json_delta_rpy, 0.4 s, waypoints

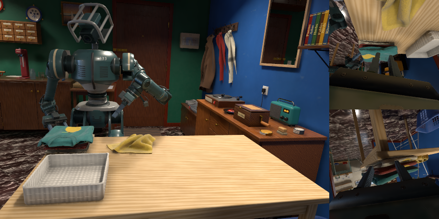R 391 -129 824, 74 50 -45, -56 83 0, 60. L 500 150 951, 16 -62 -77, 98 -1 21, 24. Base. Camera 1517 199 1229, -96 18 -23, 17 98 5

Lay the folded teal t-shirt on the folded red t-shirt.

{"right": {"position": {"x": 8.7, "y": 6.1, "z": 0.1}}, "base": {"forward": 0.0, "left": 0.2, "turn_left": 0.0}}
